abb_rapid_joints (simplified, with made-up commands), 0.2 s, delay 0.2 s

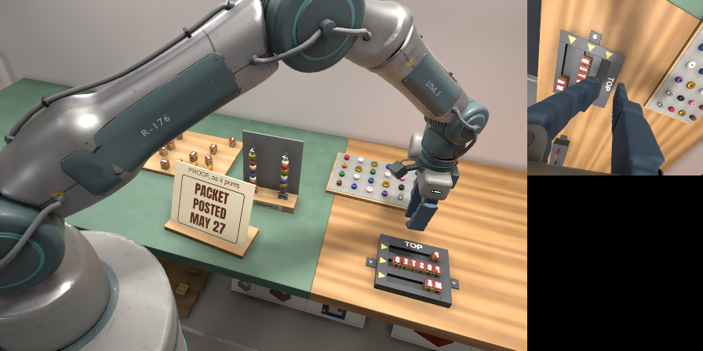R joints 66 57 72 1 51 35, 312 -622 106, 1 0 -100, 98 -20 1, 23. Torso joints 294. Base. Camera -249 -298 686, 76 0 -65, 2 -100 2
MoveAbsJ [65.9,56.6,72.1,1.0,51.0,35.1], v10, fine, tool0;
g_MoveTo 23.0;
Set_torso [293.7];
Set_base [0.0,0.0,0.0];

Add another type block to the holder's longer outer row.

MoveAbsJ [56.0,57.5,65.9,1.0,56.1,37.3], v400, fine, tool0;
Set_base [0.1,-0.2,0.0];
